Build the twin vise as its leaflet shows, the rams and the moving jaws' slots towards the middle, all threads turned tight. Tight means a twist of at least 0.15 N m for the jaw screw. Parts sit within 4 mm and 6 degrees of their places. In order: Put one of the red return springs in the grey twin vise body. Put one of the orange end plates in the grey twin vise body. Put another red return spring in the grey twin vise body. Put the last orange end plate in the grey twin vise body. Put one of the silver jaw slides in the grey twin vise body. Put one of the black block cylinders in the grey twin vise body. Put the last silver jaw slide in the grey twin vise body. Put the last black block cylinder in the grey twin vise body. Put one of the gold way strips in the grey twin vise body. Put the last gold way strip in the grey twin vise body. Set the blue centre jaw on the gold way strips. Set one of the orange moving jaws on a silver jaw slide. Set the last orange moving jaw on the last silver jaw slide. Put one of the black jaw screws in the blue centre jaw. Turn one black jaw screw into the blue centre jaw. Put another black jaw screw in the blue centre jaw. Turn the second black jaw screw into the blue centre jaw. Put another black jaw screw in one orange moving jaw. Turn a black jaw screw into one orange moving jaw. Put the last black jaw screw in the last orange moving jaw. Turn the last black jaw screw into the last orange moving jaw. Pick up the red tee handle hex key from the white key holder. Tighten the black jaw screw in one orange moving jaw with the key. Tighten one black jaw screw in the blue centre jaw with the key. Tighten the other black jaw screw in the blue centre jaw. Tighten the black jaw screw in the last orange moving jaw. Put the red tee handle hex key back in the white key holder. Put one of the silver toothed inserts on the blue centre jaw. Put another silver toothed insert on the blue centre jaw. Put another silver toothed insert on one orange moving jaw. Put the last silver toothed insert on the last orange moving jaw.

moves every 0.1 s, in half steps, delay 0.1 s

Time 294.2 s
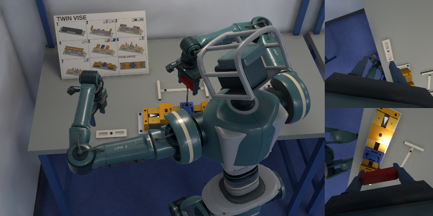C549 R517809545499600500451500587079e587758574 L428814507500600500542500591061e427774435

R500500500500574500500e503480495
R500500500500574500500
R500500500500574500500
R500500500500574500500
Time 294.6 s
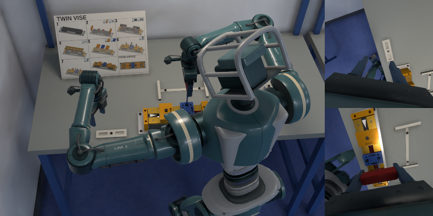C549 R517809545499600500505501600079e588755574 L428814507500600500542500591061e427774435

R500500500500574500500
R500500500500574500500
R500500500500574500500
R500500500500572500500
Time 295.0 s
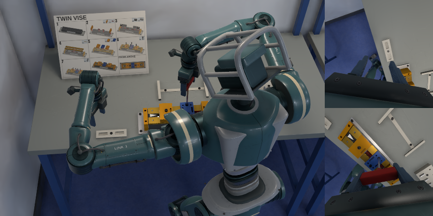C549 R517809545499600499557501582079e588752573 L428814507500600500542500591061e427774435

R500500500500556500500
R500500500500496500500
hold
hold
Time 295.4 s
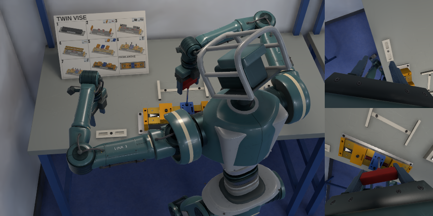C549 R517809545499600500573501568079e588751573 L428814507500600500542500591061e427774435

hold
hold
R500496500500498500500
R500490500
R500486500
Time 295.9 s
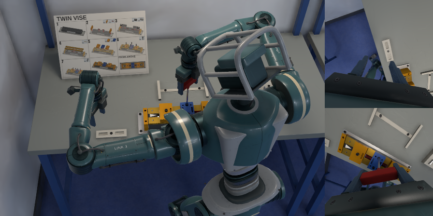C549 R517809545499600499570501572079e588751573 L428814508500600500542500591061e427774435

R500484500500496500500
R499480498500472500500
R500478494500444500500
R501486489500422500500
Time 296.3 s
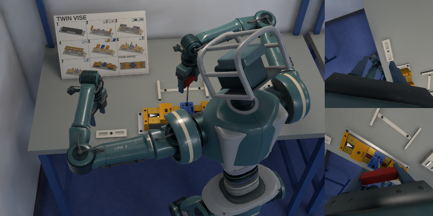C549 R517805545499600500558501581079e588751572 L428814507500600500542500591061e427774435

R501492489500410500500
R501496489500404500500
R499498490500404500500
R499498488500404500500
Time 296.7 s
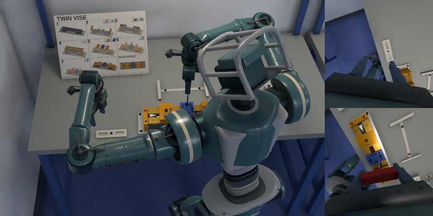C549 R518803543499600499494501600079e587754573 L428814507500600500542500591061e427774435

R501498487500404500500
R501500489500404500500
R499500490500402500500
R501500489499402498500
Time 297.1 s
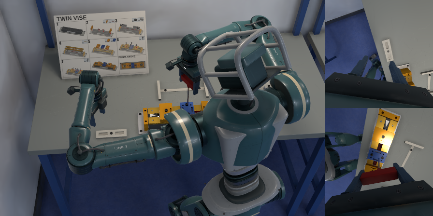C549 R518803540500600500430500571079e585759574 L428814507500600500542500591061e427774435

R501500489500404500500
R500500492500404500500
R500500492500402500500e494508500
R499500490500402500500
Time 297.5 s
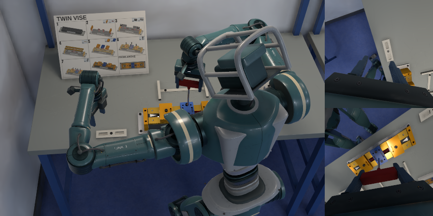C549 R518803538500600500400500506079e583762574 L428814507500600500542500591061e427774435

R501500489500404500500e497490497
R501500489500404500500e499490498
R501500489498404501500e496502499
R499500490498402501500
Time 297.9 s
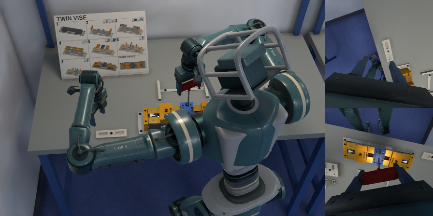C549 R518803536500600500422500438079e582761574 L428814507500600500542500591061e427774435

R499502490500402500500e496502499
R501502487500404500500e497490497
R501502487500404500500e495498497
R501504487500402500500e494510500
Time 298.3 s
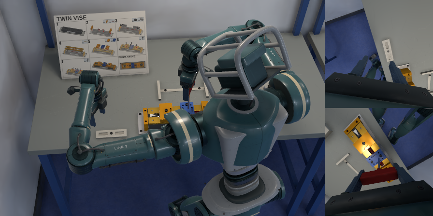C549 R518804534500600500475500403079e581761573 L428814507500600500542500591061e427774435

R501506487500408500500
R500506494500444500500
R499506498500480500500
R500504500
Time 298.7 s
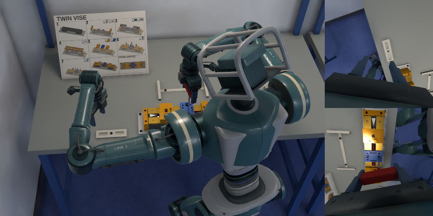C549 R518805531500600500535500406079e580764573 L428814507500600500542500591061e427774435

hold
hold
R502506501498518501500
R502514501496534501500
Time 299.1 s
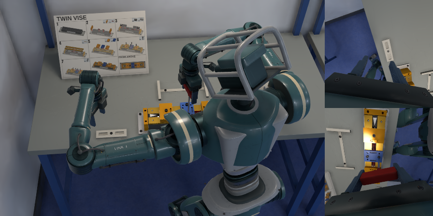C549 R518805531500600500534500406079e580764573 L428814507500600500542500591061e427774435

R502514501496536501500
R500510500498532501500
R500508500500534500500
R500508500502542499500
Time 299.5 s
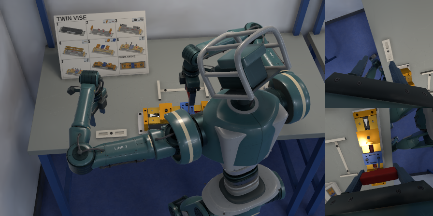C549 R518808532499600498509498400079e581765574 L428814507500600500542500591061e427774435

R500504500500568500500
R500504500499596498500
R500504500498608499500
R500502500499610498500e503478497
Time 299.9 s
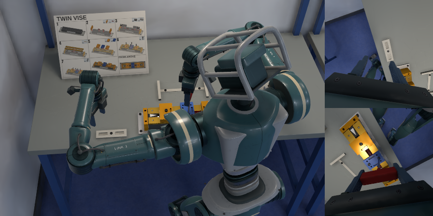C549 R518809532499600499453499412079e582763574 L428814507500600500542500591061e427774435

R500502500499612498500
R500502500499612498500
R500502500499612498500
R500502500499612498500e505474495
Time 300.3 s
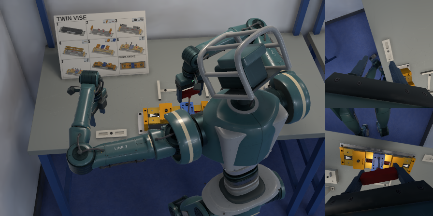C549 R518809532499600499403499476079e582758573 L428814507500600500542500591061e427774435

R500502500499612498500
R500502500499608498500
R500502500500596500500
R500502500500582500500
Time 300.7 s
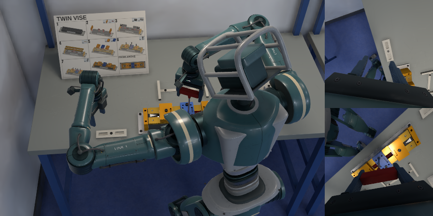C549 R518809532500600499416500554079e583753572 L428814507500600500542500591061e427774435

R500502500500576500500e504476493
R500502500499574498500
R500500500499574498500
R500500500500574500500
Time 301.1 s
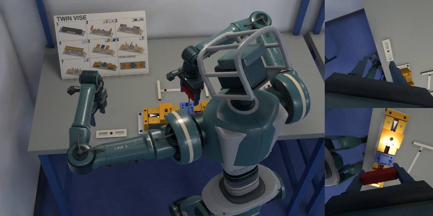C549 R518809532499600499453501588079e584749570 L428814507500600500542500591061e427774435

R500500500500574500500
R500500500499574498500
R500500500499576498500
R500500500499574498500
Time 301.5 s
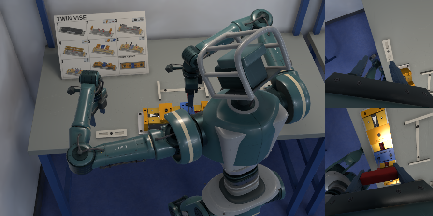C549 R518809532499600499513501599079e584745569 L428814507500600500542500591061e427774435

R500500500500484500500
R500500500500456500500
hold
hold
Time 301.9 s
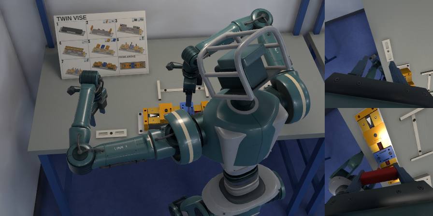C549 R518809532500600499513501599079e584746569 L428814508500600500542500591061e427774435

hold
R500496500
R500490500
R500484500
R500476500500496500500
R496464501500478500500
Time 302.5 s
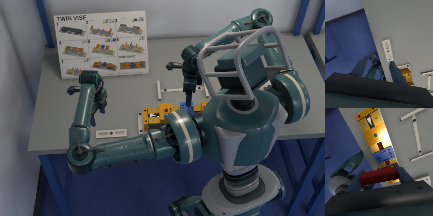C549 R518808532500600498513502599079e584745569 L428814508500600500542500591061e427774435

R492466502500458500500
R485476504500432500500
R476486504500414500500
R474494505500406500500
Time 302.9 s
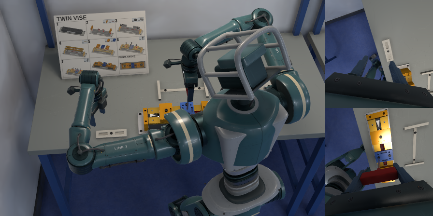C549 R517802532500600499482501598079e583746569 L428814508500600500542500591061e427774435

R476498504502406499500e477518498
R479500506500404500500e479518498
R478500504500404500500
R478502504501406502500
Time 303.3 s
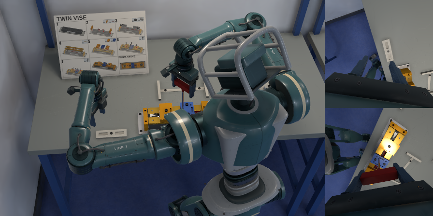C549 R511801533501600499417501555079e577752568 L428814507500600500542500591061e427774435

R478502504501404502500
R479502506500404500500
R478502504500404500500
R481502505501404502500
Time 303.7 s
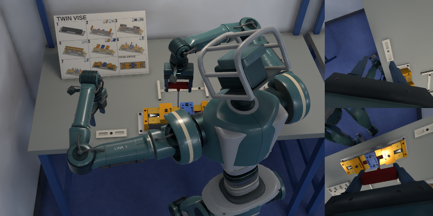C549 R506801534501600500401501487079e572757568 L428814507500600500542500591061e427774435

R481500505501406502500
R478500504500406500500
R476504504500404500500
R476504504500404500500
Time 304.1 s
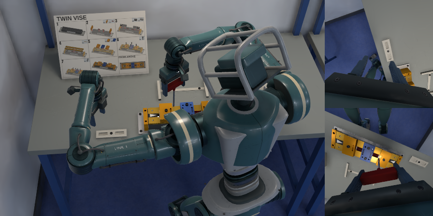C549 R501802535500600500434500425079e568761567 L428814507500600500542500591061e427774435

R476504504500404500500
R476512504500404500500
R476516504500412500500
R486514504500446500500
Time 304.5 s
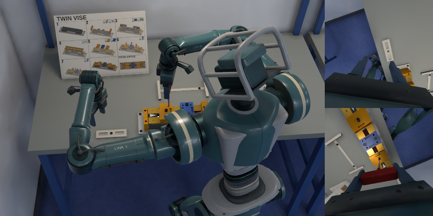C549 R496804536500600500499500400079e564764565 L428814507500600500542500591061e427774435

R496508501500480500500
R500504500
hold
hold
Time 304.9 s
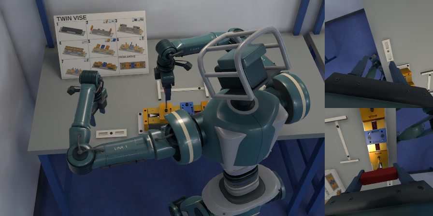C549 R495805537500600500516500401079e564765565 L428814507500600500542500591061e427774435

hold
R501504502499518502500
R501510502499534502500
R501514502499536502500
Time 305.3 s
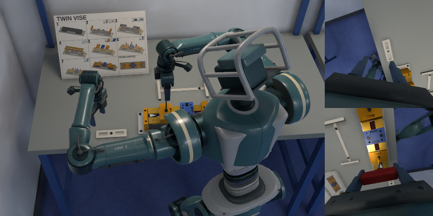C549 R495806537499600499503499400079e564765566 L428814507500600500542500591061e427774435

R500512500498532501500
R502508499500534500500
R500506500500542500500
R500504500500568500500
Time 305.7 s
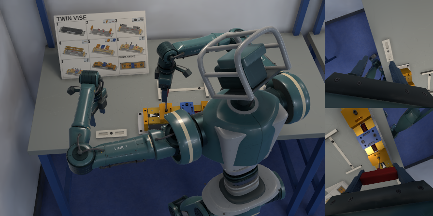C549 R495808537498600499475499403079e565766566 L428814507500600500542500591061e427774435

R500504500499596498500
R498504501499608498500
R498504501498610501500e502486499
R500504500500612500500
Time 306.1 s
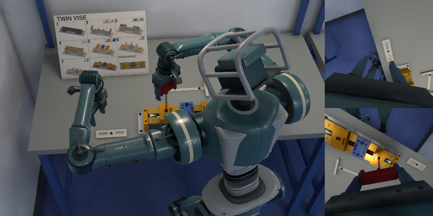C549 R495809537499600499415499447079e565764566 L428814507500600500542500591061e427774435

R500504500500612500500
R500504500500612500500
R498504501500612500500
R498504501500610500500
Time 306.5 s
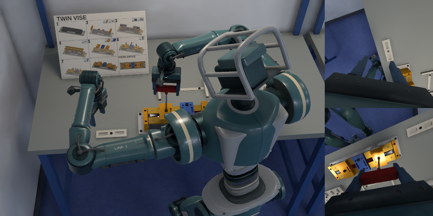C549 R495809537499600499404499528079e565761565 L428814507500600500542500591061e427774435

R498504501500608500500
R500500500500596500500
R500500500500582500500
R500500500500576500500
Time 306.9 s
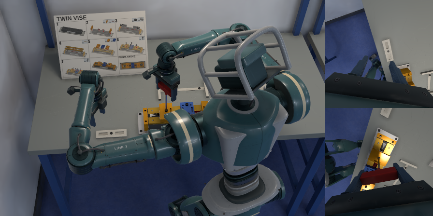C549 R495809537500600499447500585079e566759565 L428814507500600500542500591061e427774435

R500500500500574500500
R500500500500574500500
R500500500500574500500e503480495
R500500500500574500500
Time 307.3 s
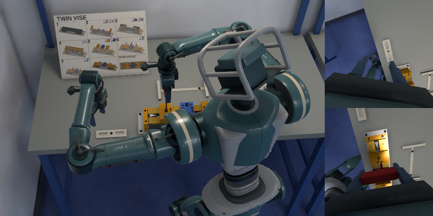C549 R495809537499600499500501600079e566756564 L428814507500600500542500591061e427774435

R500500500500574500500
R500500500500574500500
R498500501500574500500
R498500501500574500500
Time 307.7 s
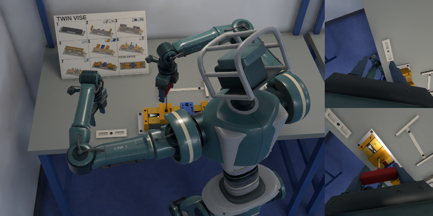C549 R495809537499600499553501585079e567753563 L428814507500600500542500591061e427774435

R498500501500574500500
R501500502500576500500
R501500502500574500500
R500500500500478500500
